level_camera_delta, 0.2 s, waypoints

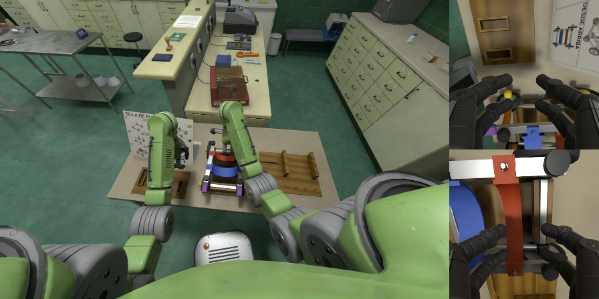R 23 649 441, 0 100 1, 13 -1 99, 42, tips 19 -29 146, 18 29 146, -18 29 146, -18 -29 146. L -206 624 351, 0 100 0, 20 0 98, 29, tips 19 22 147, 18 -23 147, -18 -22 146, -18 23 147. Base. Head -8 56. Camera 812, 0 83 56, 100 0 0

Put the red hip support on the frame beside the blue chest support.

R525476532500505500499t500501500i500500500m500500500r500501500 L500500500500500500501t500500500i500500500m500500500r500500500 B500500500 E500500
